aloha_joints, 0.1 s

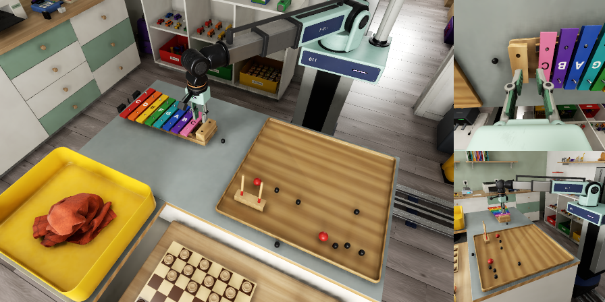R joints 29 92 127 128 0 -92 151, 675 -348 94, 0 0 -100, -1 -100 0, 26. Torso joints 607. Camera 1326 91 812, -58 -29 -76, -45 89 0
[0.507, 1.606, 0.127, 0.128, -0.001, -1.603, 2.642, 0.27, 0.607]

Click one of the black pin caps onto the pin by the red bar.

[0.426, 1.612, 0.113, 0.114, -0.001, -1.609, 2.696, 0.27, 0.607]
